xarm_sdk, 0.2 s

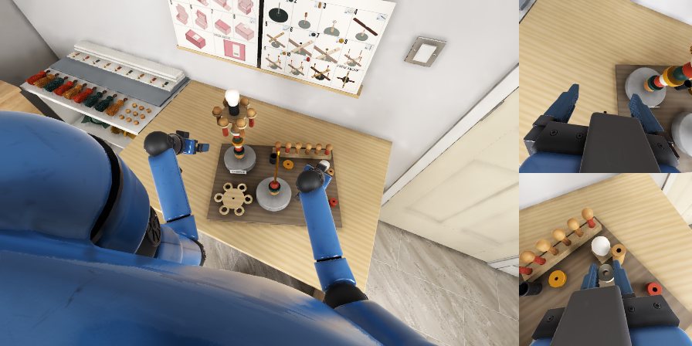R 608 11 97, 70 -11 -71, -15 -99 0, 29. L 476 488 167, 63 13 -77, 19 -98 0, 94. Base. Camera 93 30 830, 48 23 -85, 43 -90 0
right.set_servo_cartesian([608.1, 11.1, 97.5, -179.9, -44.8, -8.8])
right.set_gripper_position(260)
left.set_servo_cartesian([476.3, 487.8, 167.1, -179.8, -39.9, 11.0])
left.set_gripper_position(850)
base.move(0.0, 0.0, 0.0)

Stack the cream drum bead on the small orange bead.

right.set_servo_cartesian([594.0, 25.9, 139.9, -180.0, -44.8, -1.2])
right.set_gripper_position(2)
left.set_servo_cartesian([476.2, 487.7, 167.2, -179.8, -39.9, 10.9])
